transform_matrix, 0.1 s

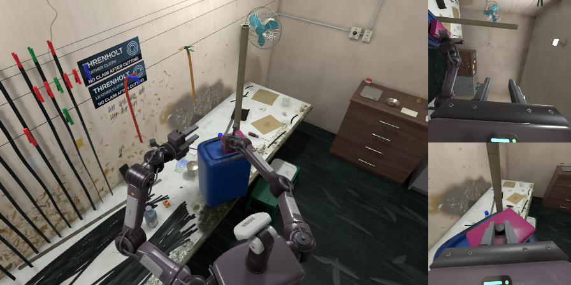R 834 -294 582, 74 -47 -49, -54 -84 0, 20. L 515 55 984, 45 -89 0, 0 0 100, 40. Base. Camera -261 302 1706, 67 -28 -69, -38 -92 1
right matrix: 0.411 -0.538 0.736 0.834 -0.261 -0.843 -0.470 -0.294 0.873 0.001 -0.487 0.582; gripper: 0.020
left matrix: 0.892 0.000 0.452 0.515 0.452 0.002 -0.892 0.055 -0.001 1.000 0.001 0.984; gripper: 0.040
base: 0.000 0.000 0.000

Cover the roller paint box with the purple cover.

right matrix: 0.408 -0.542 0.735 0.835 -0.262 -0.840 -0.475 -0.292 0.875 0.001 -0.485 0.572; gripper: 0.000
left matrix: 0.892 0.000 0.452 0.516 0.452 0.001 -0.892 0.055 -0.001 1.000 0.001 0.983
